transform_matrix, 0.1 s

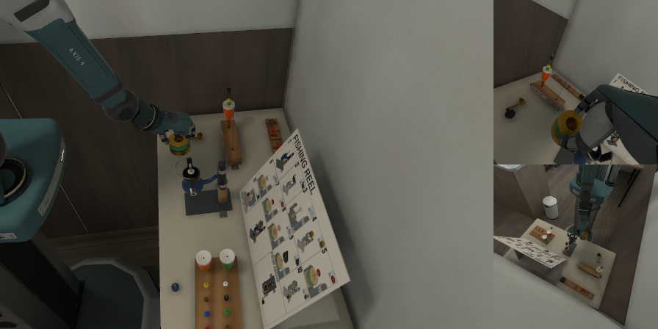R 420 213 209, -3 21 -98, 98 21 2, 31, tips 15 15 124, 14 77 125, 7 44 64. Base. Camera 529 -512 973, 7 63 -77, 100 -7 4
matrix: -0.208 0.978 -0.025 0.420 0.956 0.209 0.207 0.213 0.208 0.019 -0.978 0.209; gripper: 0.031; thumb: 0.015 0.015 0.124; index: 0.014 0.077 0.125; middle: 0.007 0.044 0.064
base: 0.000 0.000 0.000

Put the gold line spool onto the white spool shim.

matrix: -0.120 0.992 -0.026 0.439 0.973 0.123 0.193 0.172 0.195 -0.002 -0.981 0.244; gripper: 0.016; thumb: 0.017 0.042 0.119; index: 0.018 0.050 0.119; middle: 0.007 0.045 0.062
base: 0.000 0.000 -0.001
